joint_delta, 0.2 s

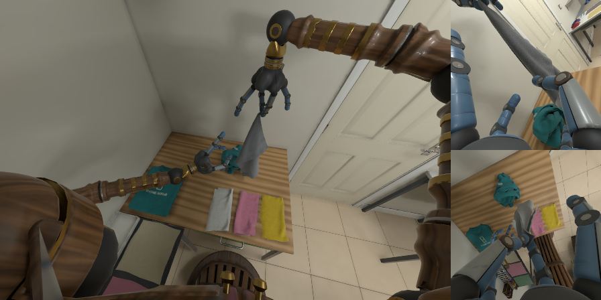R joints 27 109 -88 91 108 -91 -137, 696 -42 1389, 0 0 -100, -93 -37 0, 0, tips 0 -4 178, 115 0 177, -2 15 185, -116 0 177. L joints 80 63 -128 119 70 17 68, 627 108 1148, 67 -75 0, -75 -67 0, 44, tips 0 32 179, 146 0 158, 0 -32 179, -146 0 158. Torso joints 532. Base. Head 11 49. Camera 115 16 1773, 64 12 -76, 18 -98 0

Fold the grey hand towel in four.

R500500500500500500500500t500511493i501500500m502471483r500500500 L500500500500500500500500t500501500i500500500m500500500r500500500
